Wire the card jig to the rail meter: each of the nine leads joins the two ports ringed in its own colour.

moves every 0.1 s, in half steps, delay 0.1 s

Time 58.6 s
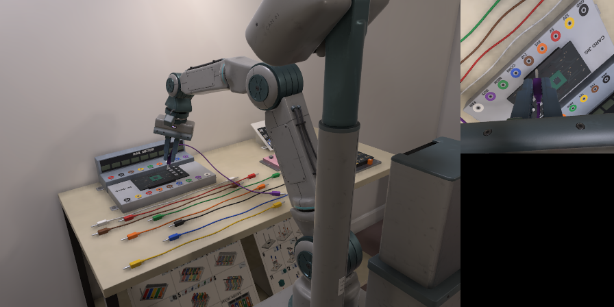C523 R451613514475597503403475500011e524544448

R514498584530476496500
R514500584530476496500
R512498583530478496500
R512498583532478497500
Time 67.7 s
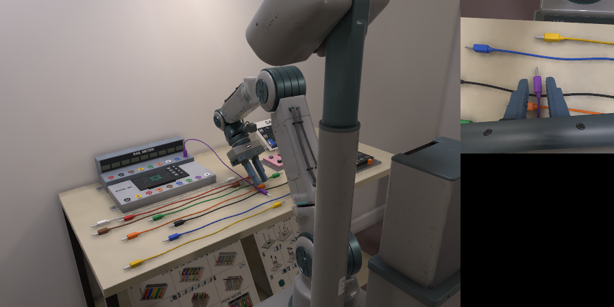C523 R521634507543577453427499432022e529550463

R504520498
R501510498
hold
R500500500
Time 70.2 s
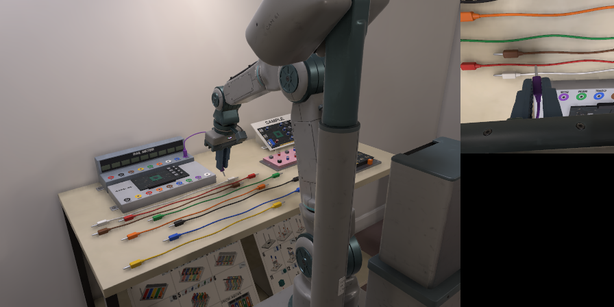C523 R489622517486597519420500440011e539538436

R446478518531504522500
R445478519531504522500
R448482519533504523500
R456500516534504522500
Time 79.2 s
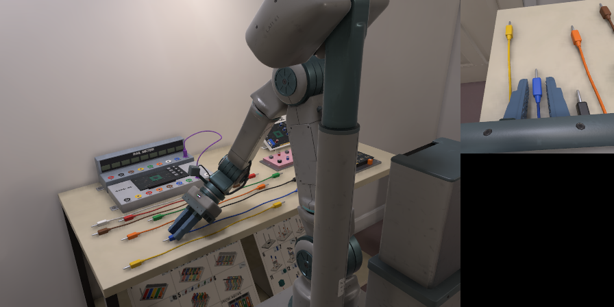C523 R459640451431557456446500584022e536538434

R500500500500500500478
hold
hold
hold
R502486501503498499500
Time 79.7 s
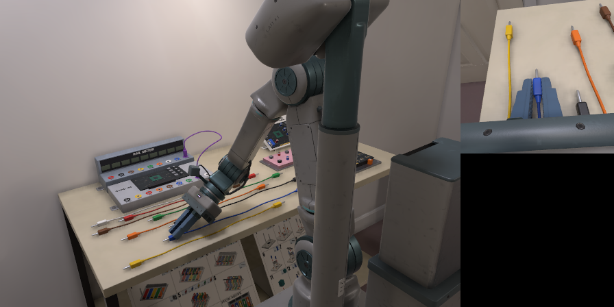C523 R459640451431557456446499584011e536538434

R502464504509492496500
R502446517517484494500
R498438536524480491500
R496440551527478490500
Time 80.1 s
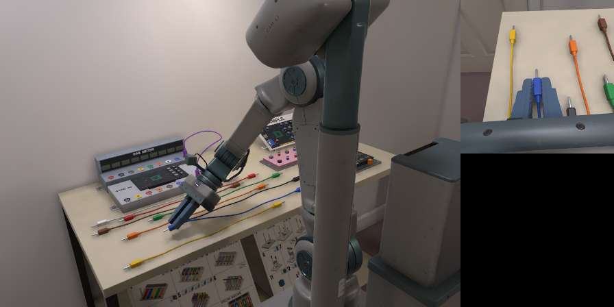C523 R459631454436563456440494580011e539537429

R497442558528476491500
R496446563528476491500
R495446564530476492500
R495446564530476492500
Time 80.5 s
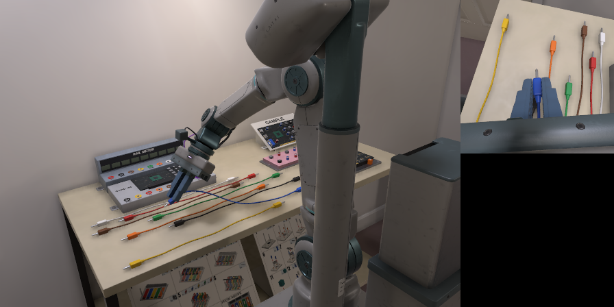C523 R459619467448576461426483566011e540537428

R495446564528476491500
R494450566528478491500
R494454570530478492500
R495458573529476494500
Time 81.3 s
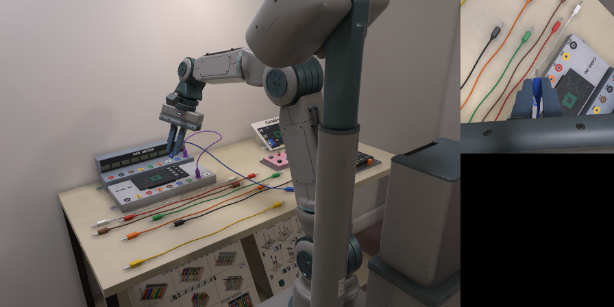C523 R456600498468593484407473526011e532540439

R491486587531476495500
R490494589531476495500
R489496588531478495500
R490500589531478495500
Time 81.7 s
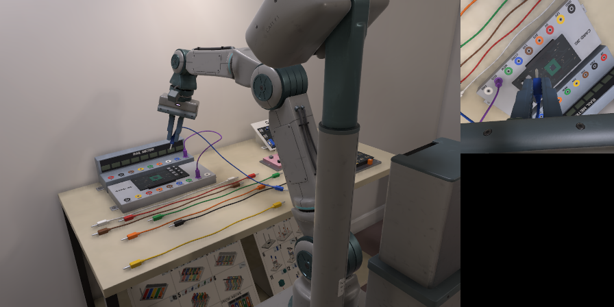C523 R454597517474596501404474503011e526544448

R489500591531478495500
R489502591531476495500
R489504591530476496500
R490510589532478497500
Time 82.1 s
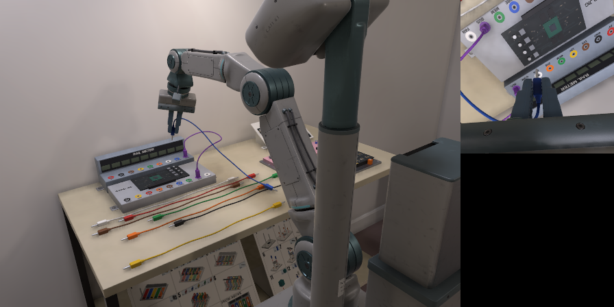C523 R451597536476595518404479481011e521549456

R490516586532478497500
R490534573532476497500
R493556552532476497500
R497570526530478496500
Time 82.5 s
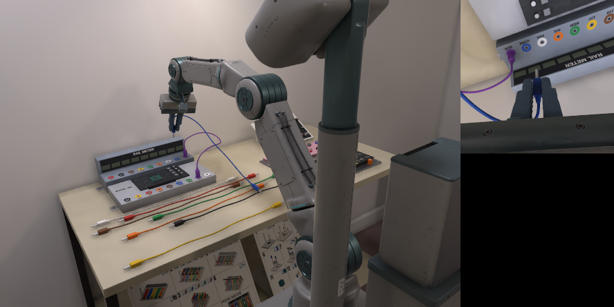C523 R449603553474590534409488460011e518554463

R498572508529478498500
R499568502523482500500
R502552501516488500500
R500534500510494499500
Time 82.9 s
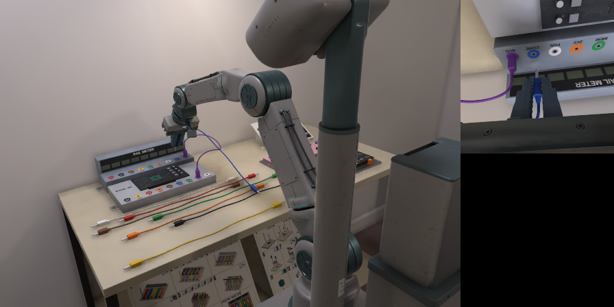C523 R449617555469583547416498446011e520552460

R500516500
hold
hold
R502508501
R503516499
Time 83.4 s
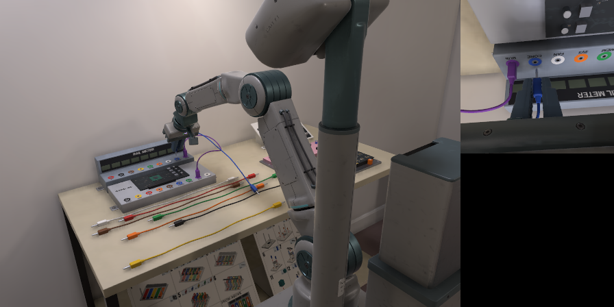C523 R449621555468581549417501445011e520552460

R503520499
R500516500
R500512500
R500512500
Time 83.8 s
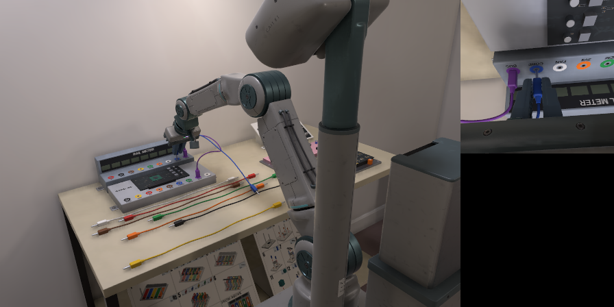C523 R449624555468581549417500445011e520552461

hold
hold
hold
R500518500
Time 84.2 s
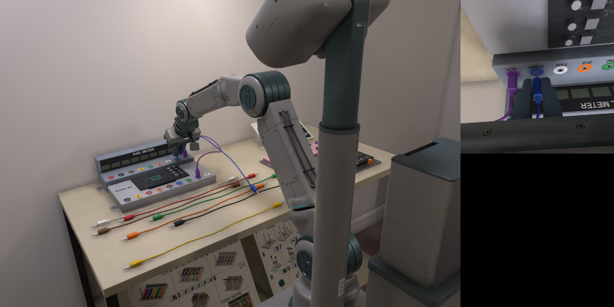C523 R449625556468581549417500445011e519552461

R499530502
R497538505
R496540507
R497538505
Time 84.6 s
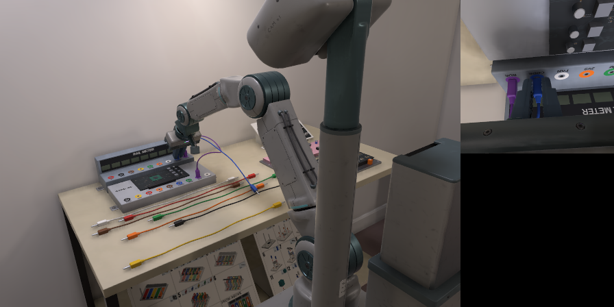C523 R449628556468581550417500445011e519553461

R499532502
R500524500
R500514500
R500508500
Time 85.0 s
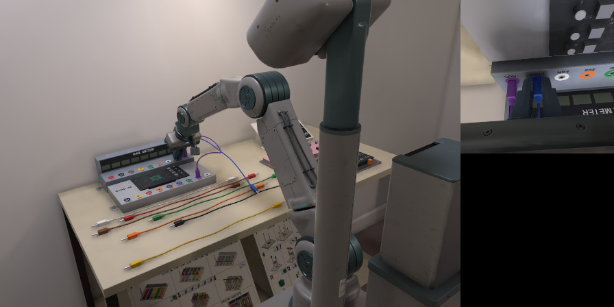C523 R449628556467580550417500445011e519553461

R501502498
hold
hold
R500510500
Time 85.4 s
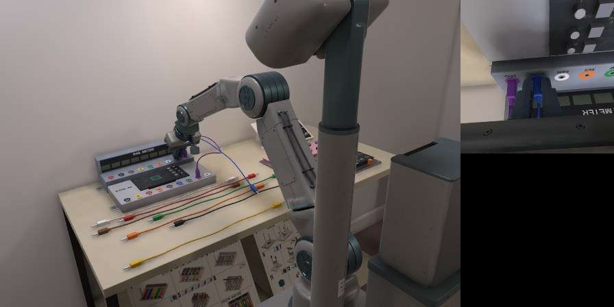C523 R449628556468581549417500445011e519553461

R499518502
R498528503502500501500
R498536503503500502500
R500538500502500501500
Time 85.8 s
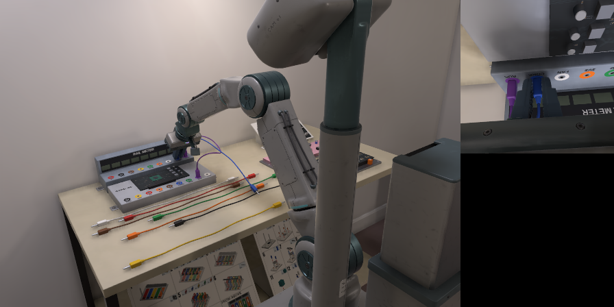C523 R449628556466579552417500445011e519553461

R501536498
R500536500490498494500
R498536503484498491500
R496536507484500488500
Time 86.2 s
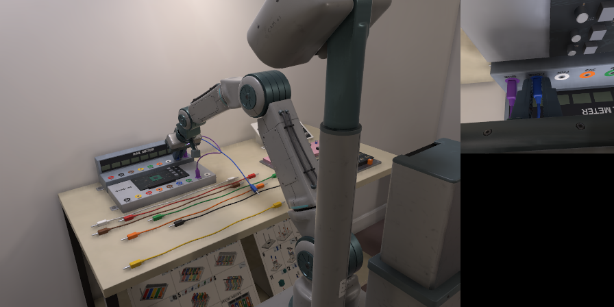C523 R449628556465578552417500444011e519552460

R495536509485500489500
R496536507488500493500
R498534503
R499524502495500497500
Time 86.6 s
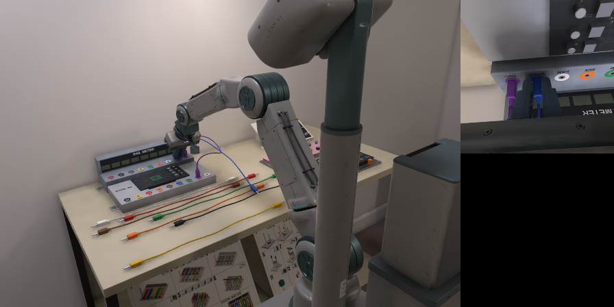C523 R449628556468581548417500445011e518553462

R501514498498500499500
R501506498
R501502498
R501500498
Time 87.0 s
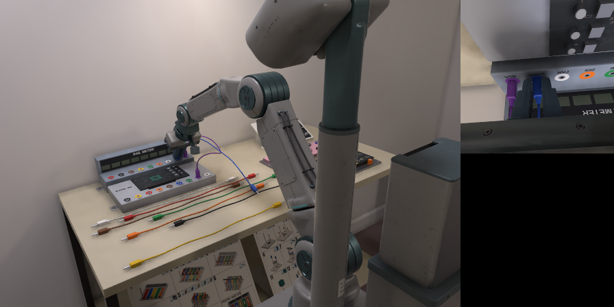C523 R449628556468581549417500445011e519553461

R501500498498500499500
hold
hold
R501500498498500499511
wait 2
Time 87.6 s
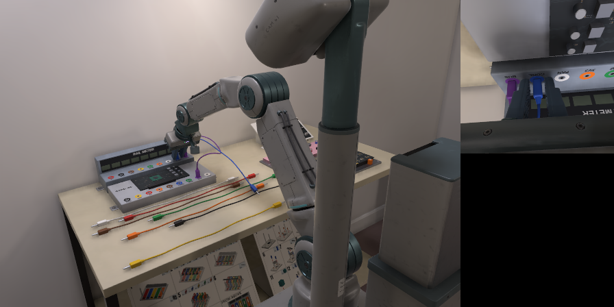C523 R449628556468581548417500445022e519553462

hold
R503488495
R509468484497502498500
R514446480489506496500
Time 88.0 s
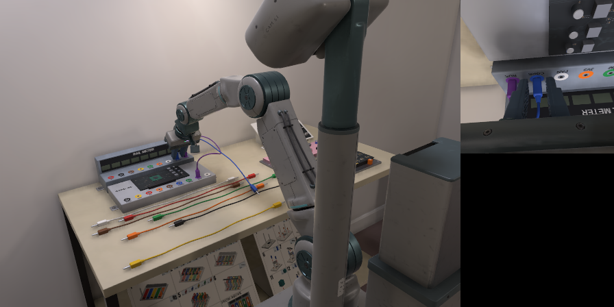C523 R449627555468582548417500445022e519553461

R514428480477510492500
R524426479471514490500
R541430473469516489500
R562448469469516489500
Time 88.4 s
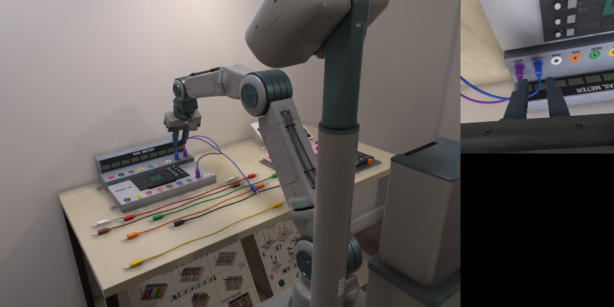C523 R454612550477590536412497452022e520551459

R576468463468514488500
R586486459467514490500
R588498456467516490500
R589506457468516488500
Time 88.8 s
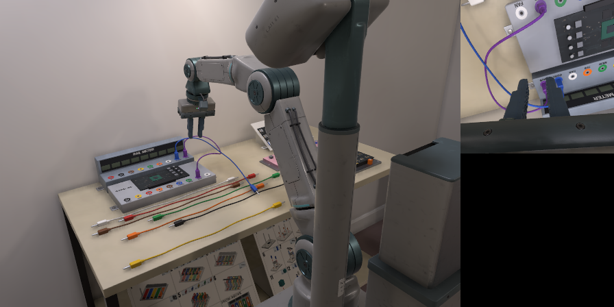C523 R470606542487598516407494464022e524550459

R589510457468516488500
R588516456467516490500
R585522456468516491500
R582530457468514491500
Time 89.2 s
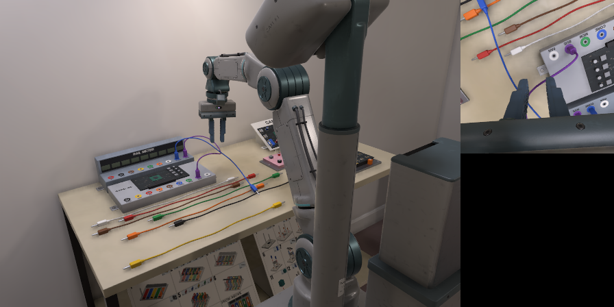C523 R489608533495600493403494476022e530548458

R581538459467514490500
R577542461467516490500
R573544461468516491500
R561548466470514492500
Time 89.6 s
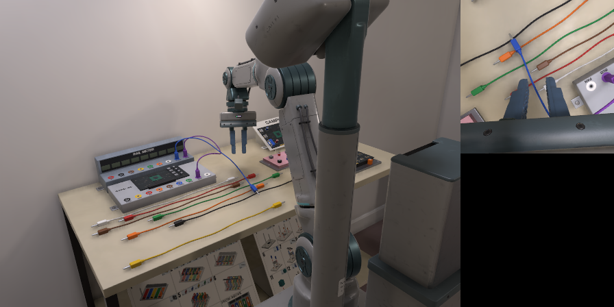C523 R506616524500596470401496489022e534547459

R543552476472512493500
R521544487480508495500
R508522493490504497500
hold
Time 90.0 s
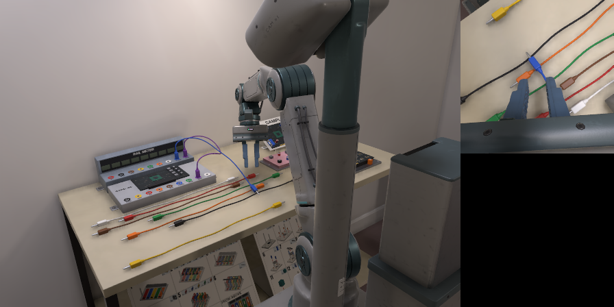C523 R514626519501589454400499497022e535550464

R500500500
hold
R500510488498500499509
R501528466493502500500e508496493
R501544454488502500500e509496496
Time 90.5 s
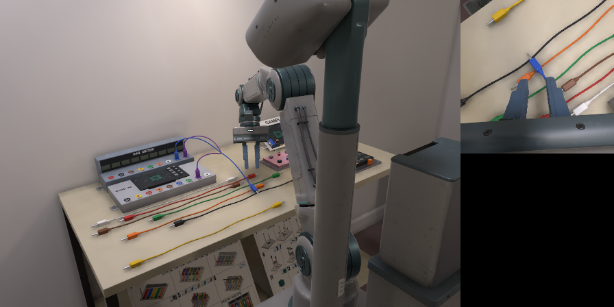C523 R514627518501589454400500497031e535550464

R502548457490500501500
R501542470493500500500
R500530484
R500518496
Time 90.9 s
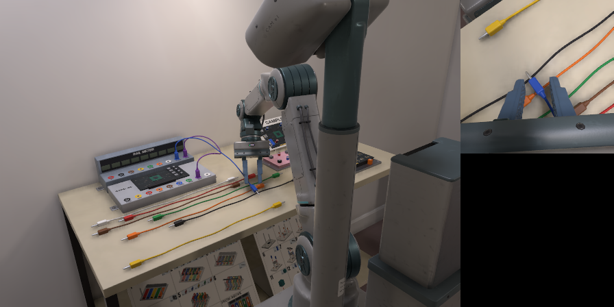C523 R514636510501585447400499498031e536550464

hold
hold
hold
R500500500500500500469
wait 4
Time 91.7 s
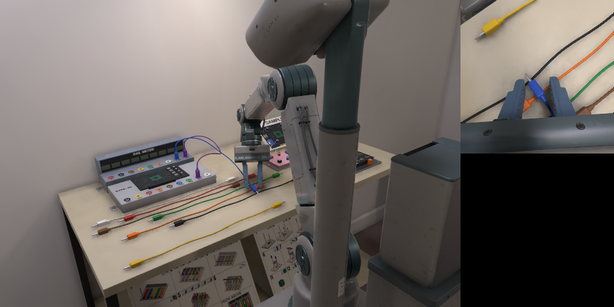C523 R514638509501585447400499498031e536550465

hold
hold
hold
R497488501506498501500
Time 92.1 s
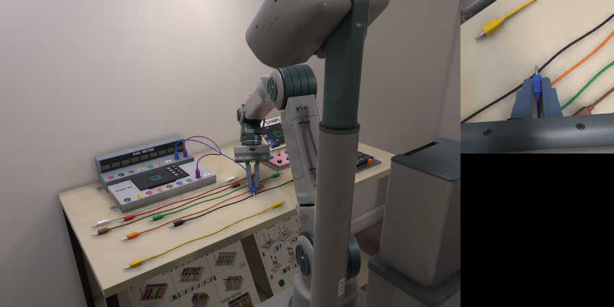C523 R514638509501585447400499498011e536550465

R494466503517494503500
R479454504525490505500
R459460504530486508500
R442472504532484509500
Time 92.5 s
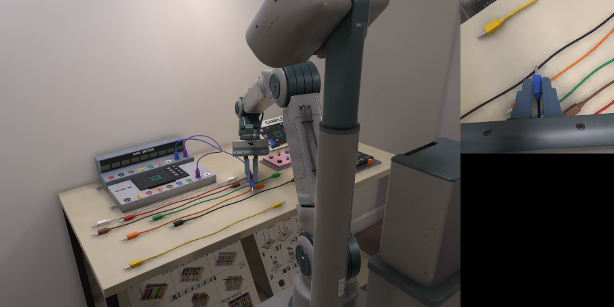C523 R512632510501590456400498494011e537546458

R435478504534484508500
R433480505536486509500
R431480504535486511500
R431480504533486510500
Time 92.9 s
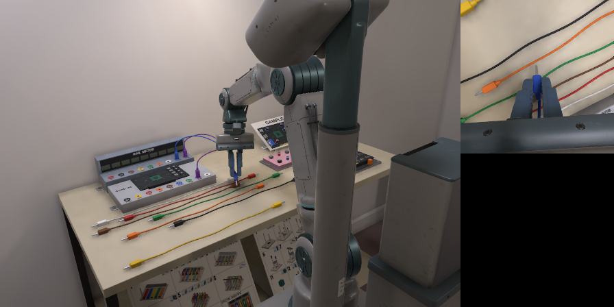C523 R499627511498598480402494481011e536542448

R430480506533486510500
R431480504535484511500
R431480504535484511500
R433478505535486511500
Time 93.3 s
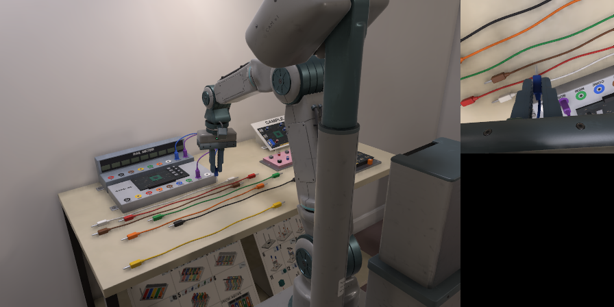C523 R484623512491600504405493469011e536540439

R431478504532486512500
R429476503534484513500
R431478504535484511500
R435490504535486511500
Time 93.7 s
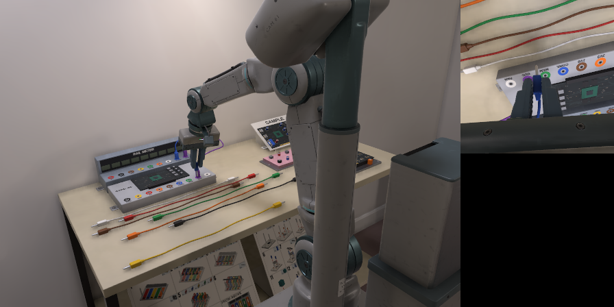C523 R469618512481594528410495457011e536538434

R444510505532486512500
R463528504528488511500
R484534504521490507500
R496528502513494505500
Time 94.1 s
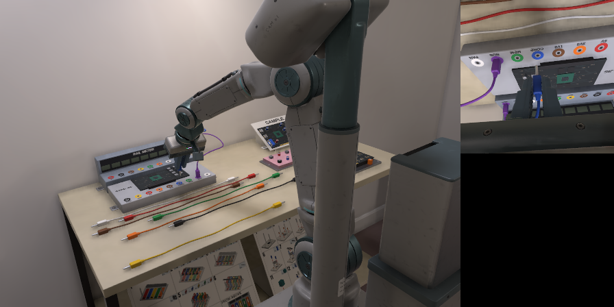C523 R457620513470584546415499447011e535538432

R500514500
hold
hold
hold
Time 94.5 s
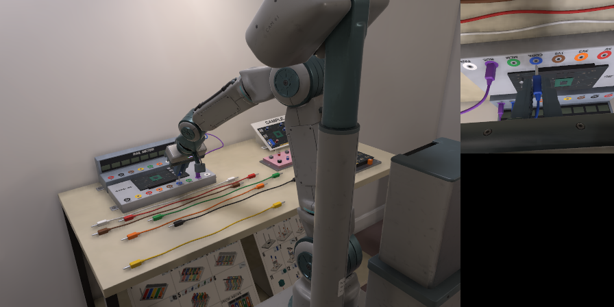C523 R456623513467580550417500445011e535538431

R500500500
hold
R499502502
R498508503
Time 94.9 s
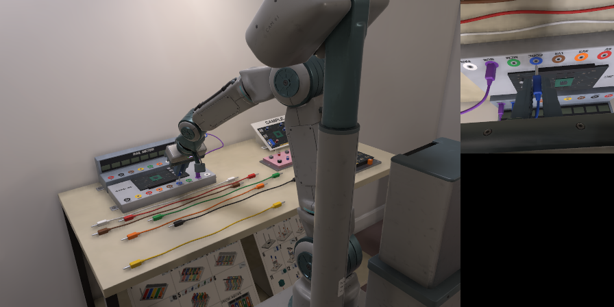C523 R456623513467580550417500445011e535538432

R497512505
R498514503
R499514502
R500514500
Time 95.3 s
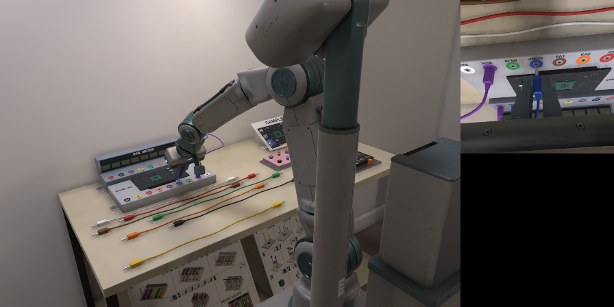C523 R456626514467580550417500445011e534538433

R500512500
hold
hold
R501504498
R500516500
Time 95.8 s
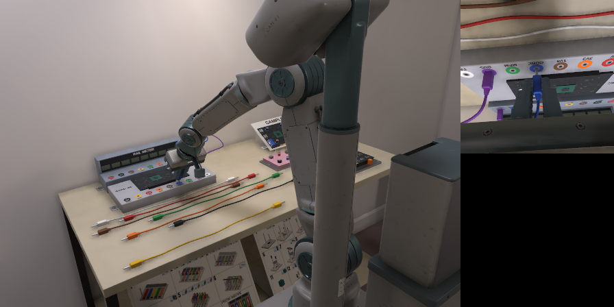C523 R456627514467580550417500445011e533539434

R500528500
R498536503
R496544507
R497546505
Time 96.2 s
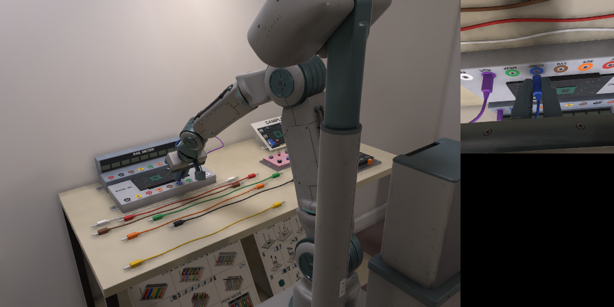C523 R456628514465578552417500445011e532539434

R499542502
R499518502
R500504500
R500498500
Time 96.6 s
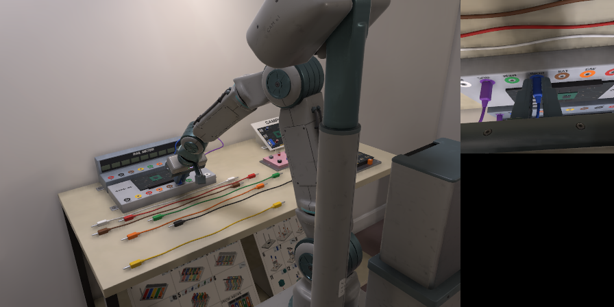C523 R456631514466579551417500444011e531539434

R501492498
hold
hold
R501490498500500500511
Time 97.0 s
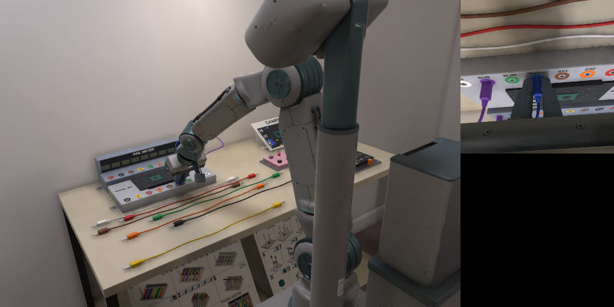C523 R456631514467580550417500445011e532539435

hold
hold
R502504501
R503500499
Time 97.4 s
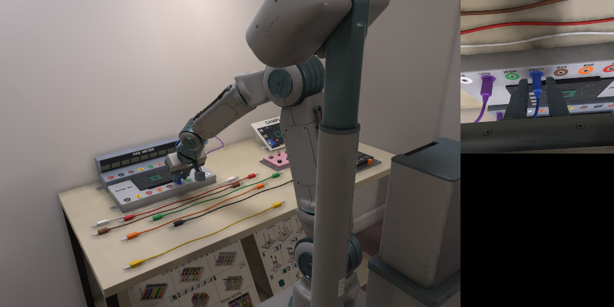C523 R456630514467580550417500445022e532539434

R507484492496504500500
R510466483491508499500
R509462473483516502500
R503472467476522502500
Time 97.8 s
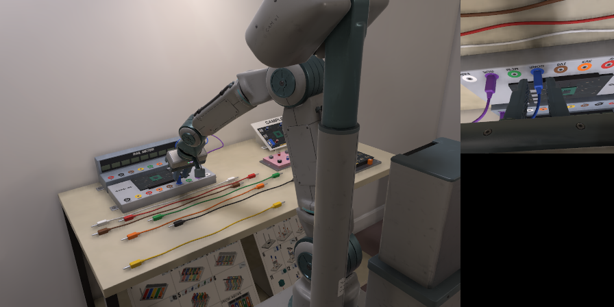C523 R457626512468581549415499447022e534538432

R494484462471524502500
R485494457471524502500
R481500457473524503500
R480502459472526505500
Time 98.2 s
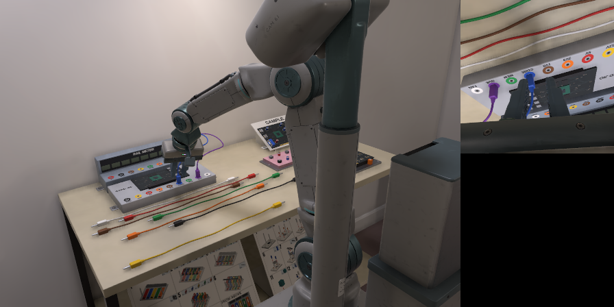C523 R456622504474589537408488464022e535538431

R477502459470526504500
R474502460470524504500
R474504460472524505500
R474502462472524505500
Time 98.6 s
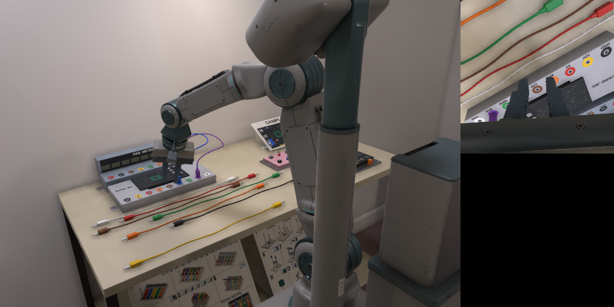C523 R451623496477595522403480485022e532539433

R471502463472524505500
R467502465472524505500
R466500467472524505500
R464500470472524505500
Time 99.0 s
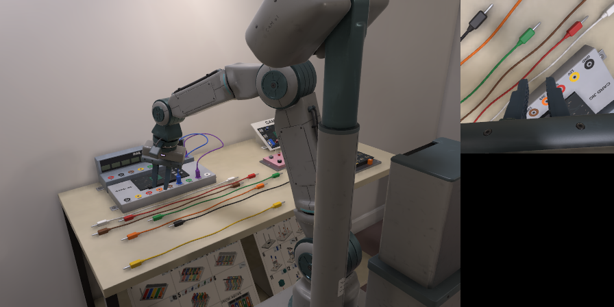C523 R445623487477597506403476507022e528540436

R463502472471524506500
R462502474473524507500
R462500478473524507500
R458500481473524507500
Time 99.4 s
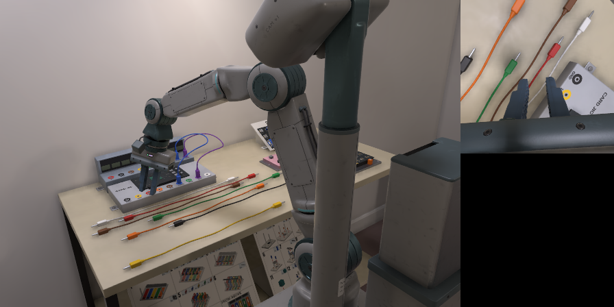C523 R437623481472596491408476530022e524542440

R455500486473526507500
R455500486473526507500
R456500489473524507500
R455500490473524507500
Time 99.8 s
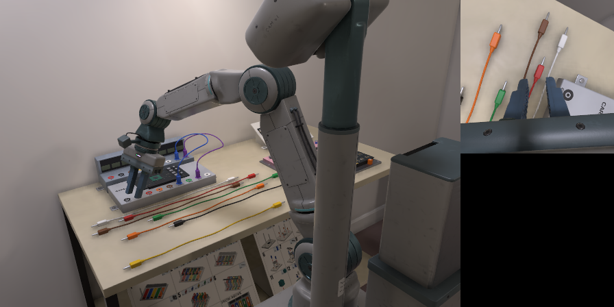C523 R428623477465591478416480551022e520545445

R454500492472524509500
R454498492473526510500
R456502493473526510500
R457506491474524508500
